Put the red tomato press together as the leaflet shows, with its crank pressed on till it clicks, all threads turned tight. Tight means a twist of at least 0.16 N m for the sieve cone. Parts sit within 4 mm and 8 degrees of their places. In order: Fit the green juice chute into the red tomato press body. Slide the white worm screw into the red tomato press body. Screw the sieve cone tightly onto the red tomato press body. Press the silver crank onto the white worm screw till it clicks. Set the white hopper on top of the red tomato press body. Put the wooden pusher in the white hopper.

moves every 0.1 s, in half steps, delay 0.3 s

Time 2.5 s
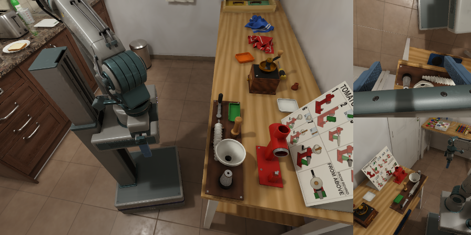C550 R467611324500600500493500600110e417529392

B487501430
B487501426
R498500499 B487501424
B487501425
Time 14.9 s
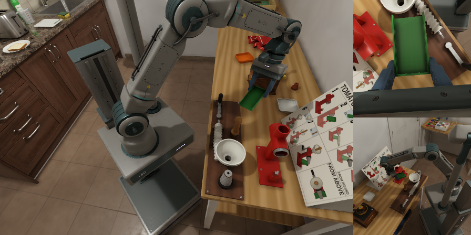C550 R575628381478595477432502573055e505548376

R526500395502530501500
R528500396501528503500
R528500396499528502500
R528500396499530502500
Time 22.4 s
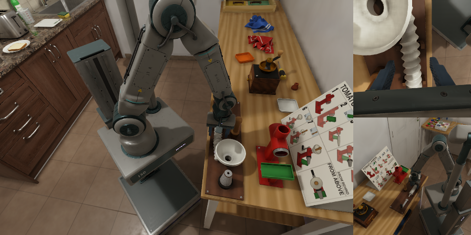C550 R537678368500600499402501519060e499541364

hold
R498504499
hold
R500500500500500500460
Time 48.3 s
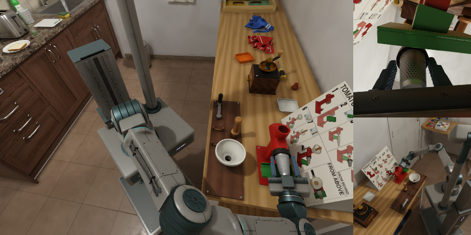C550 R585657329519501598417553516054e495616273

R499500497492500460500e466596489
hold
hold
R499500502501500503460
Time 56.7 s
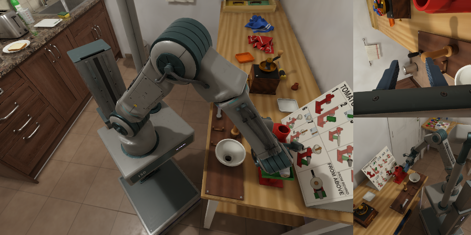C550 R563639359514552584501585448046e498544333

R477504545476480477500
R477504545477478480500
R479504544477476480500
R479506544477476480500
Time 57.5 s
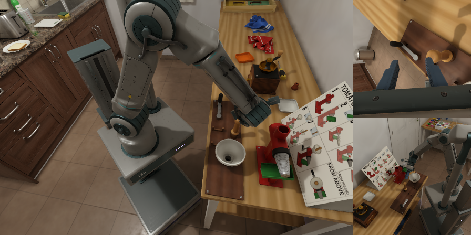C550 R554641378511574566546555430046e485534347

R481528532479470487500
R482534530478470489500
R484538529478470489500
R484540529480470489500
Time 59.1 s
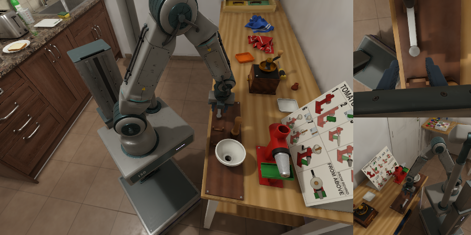C550 R542674403504598519598500481046e499542370

hold
R504520501
R507542504503500499500
R510554508
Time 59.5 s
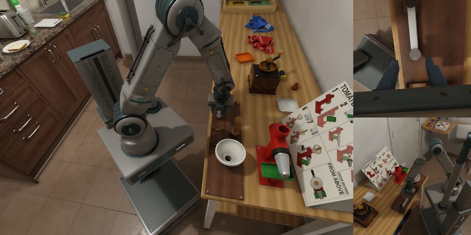C550 R542675403504598519598500481046e499542371

R508552507
R504542508
R502530507
R501516504
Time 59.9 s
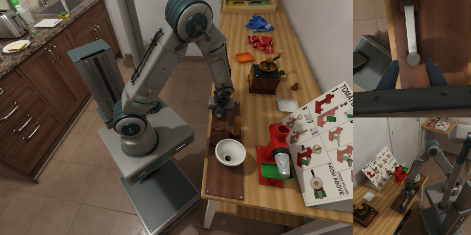C550 R544684404504598520598500481046e509549372

hold
R500500500503500499460
R500500500502500501460
R499500497500500500460
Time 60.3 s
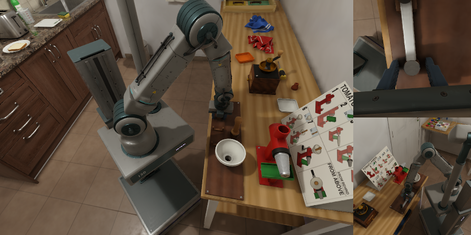C550 R544690406505598520598499481046e512552373

R498500499500500500475
hold
hold
R503476499498500499500
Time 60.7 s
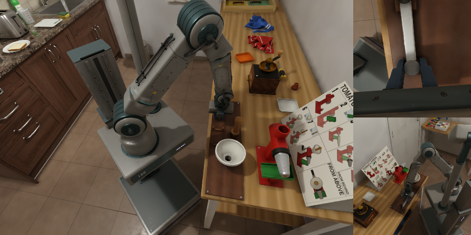C550 R544690405505598521598499481025e512552372

R503454497494500500500
R511444491482500504500
R520446484470500507500
R528448480464500507500
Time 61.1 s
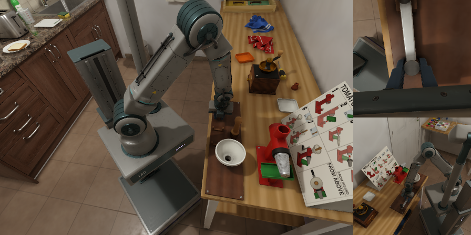C550 R544686405505598520598499481025e508548373

R527448475462500506500
R527448475460500506500
R529450476460500508500
R532454475461500508500e501520536
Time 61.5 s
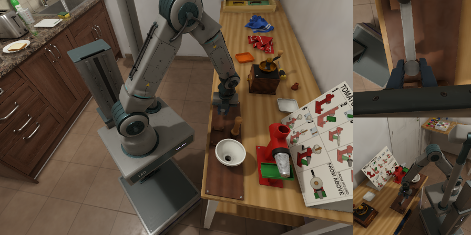C550 R549673401499600495598500481025e497546388

R536460474462500506500e510526533
R539468473462500506500
R541474471462500506500
R546482469461500508500
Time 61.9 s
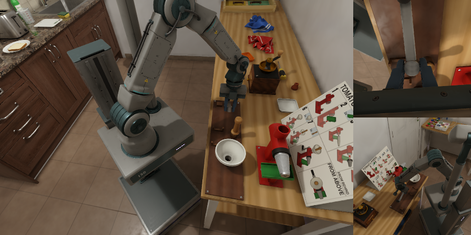C550 R556663396494594467598499481025e496549396

R551488468461500508500
R552492469462500506500
R552494469462500506500
R553494467462500506500
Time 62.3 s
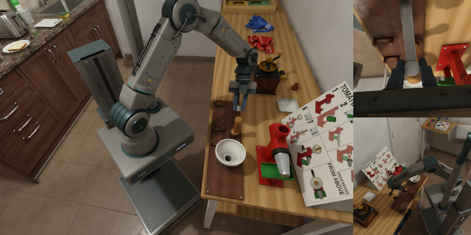C550 R564659390489582444598500481025e503560405

R553494467464500507500
R553492467464500507500
R553492467464498507500
R555494468461498508500
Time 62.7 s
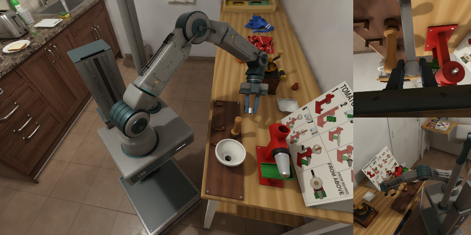C550 R576657384485563424598499480025e513576411

R554492469461500508500
R552492471464500507500
R543494472471500505500
R523510476482500503500
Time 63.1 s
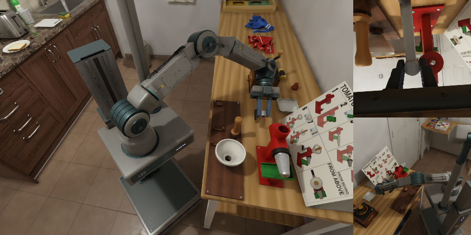C550 R588655377482538409598500481025e522597412

R505522478
R498518487
R497506495
R498502499500500500500
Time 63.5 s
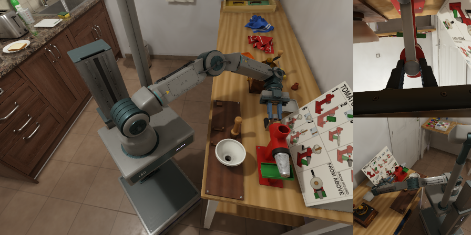C550 R595656372481521404598499480025e528609410

hold
R498498499
R496490494
R493484489501498498500
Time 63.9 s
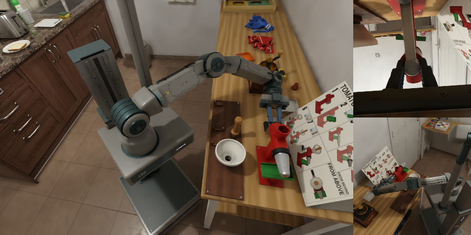C550 R595658371481520404598499480025e528609410

R494488481
R493496477
R494500475
R493500477
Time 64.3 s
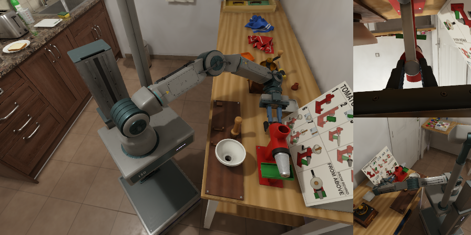C550 R594656369482521404598498481025e526605411

R495500477
R496500480
R496500480
R496500482
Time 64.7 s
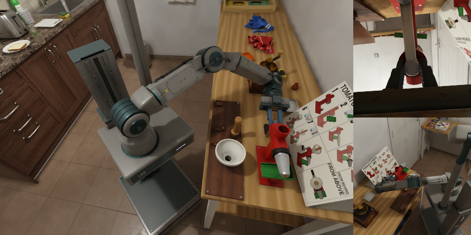C550 R593656364482521404598498482025e526602411

R496500482500502500500
R494500479
hold
hold
R496500486
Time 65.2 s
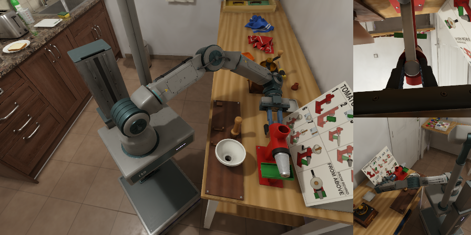C550 R593656364483521404598498482025e526602411

R498500493
R498500499
R500500506
R500500506
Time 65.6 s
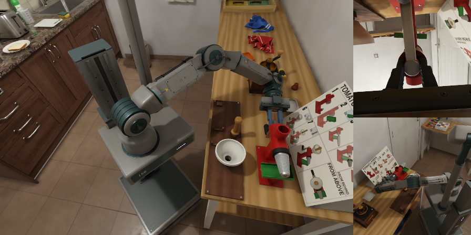C550 R593656364482521404598498481025e526602410

R500500506500500500500
R500500506
hold
R500500506500500500515
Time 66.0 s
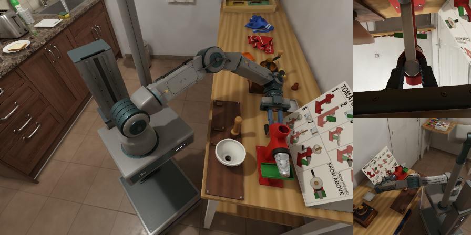C550 R593656365482521404598498481025e526603410

hold
R499500504
R499500497
R499500496
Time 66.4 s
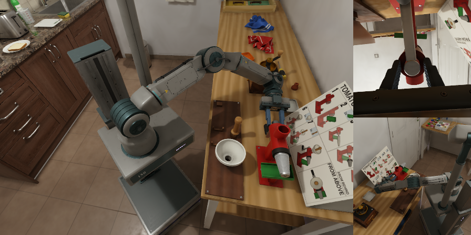C550 R593656366482521404598498481040e526604411

R499500496
hold
hold
hold
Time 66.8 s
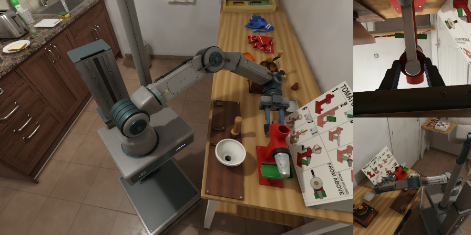C550 R593656366482521404598498481040e526603411

R506494521
R506486540502500501486
R498476531515500501500
R485468508527498501500
R476464490534496499500
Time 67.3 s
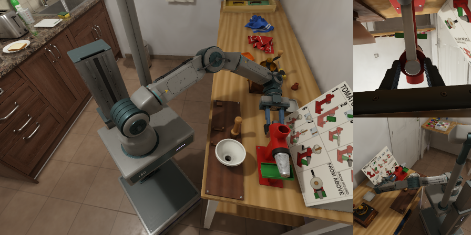C550 R594655370482521404598499481027e526605411

R474466483536496499500
R473468480538498500500
R470470475538498500500
R468478477538496500500
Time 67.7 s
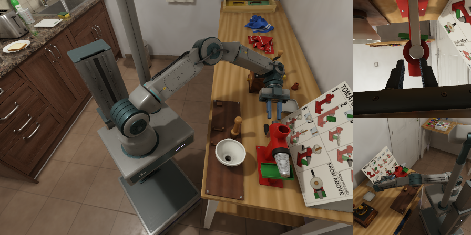C550 R590648369484540410599502483026e520585408

R466488474538496500500
R463496471537496497500
R461502470537494497500
R459502470537494497500
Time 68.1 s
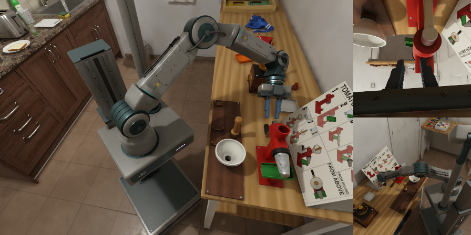C550 R583643363486566426599507488026e513565398

R461504470537494497500
R462504468537494497500
R461506470537494497500
R461510470537494495500
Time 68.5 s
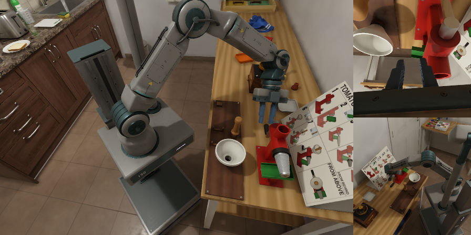C550 R575644357490582443600507494026e504550386

R463514473537492495500
R465520474535492495500
R468526477535494495500
R470532477534494494500
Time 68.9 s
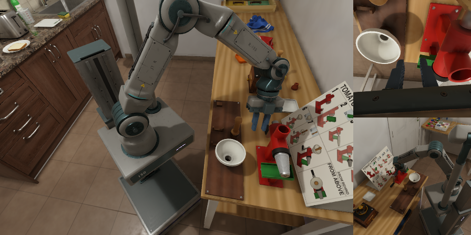C550 R567646351495594468600505500026e496541372

R473536479529494495500
R483540488520496498500
R493538496
R497524501
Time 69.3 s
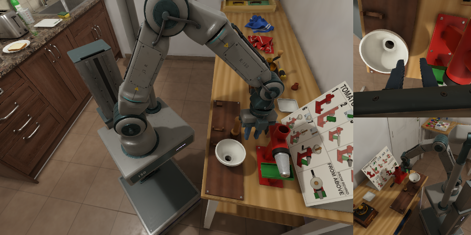C550 R560652345500600492600500507026e493538361

R498508499
hold
R500500500
R500502500
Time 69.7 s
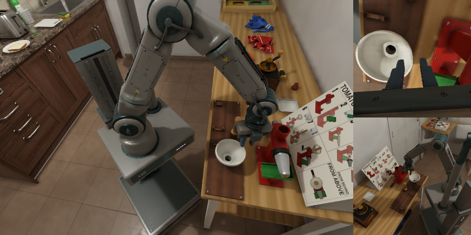C550 R558659345500600498600500508026e496539359

R501516498
R500532494503500499500
R500540494503502499500
R499536496
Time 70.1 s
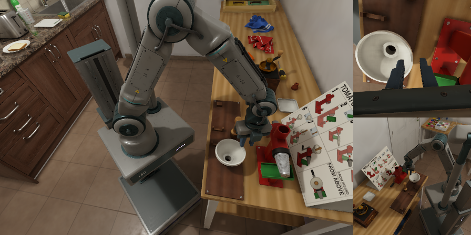C550 R559659344501600498600500508026e497540359

R501530498
R500524500
R500514500
hold
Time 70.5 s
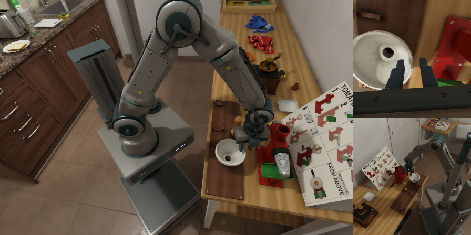C550 R559668343501600499600499507026e502543358

hold
R500498500500500500474
hold
hold
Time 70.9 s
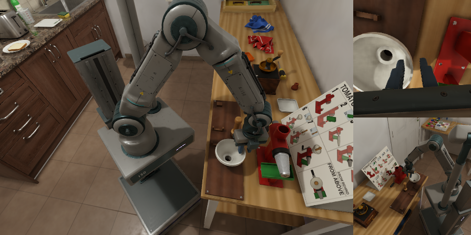C550 R559670343501600499600499507026e503544357

hold
hold
hold
R500476500
R501448498
